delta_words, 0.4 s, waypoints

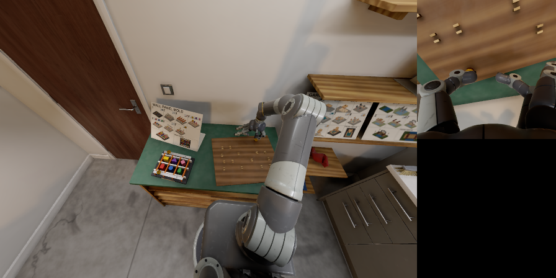R 332 840 666, -5 100 2, -95 -5 30, 36, tips 0 -31 158, 30 122 159, 0 29 160, -30 122 159. Base. Camera 1792, 0 79 61, 100 0 0

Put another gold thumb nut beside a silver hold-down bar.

R right 54 down 32 away 23 ccw 1t500500501i500504496m500499500r500503498 B500500500
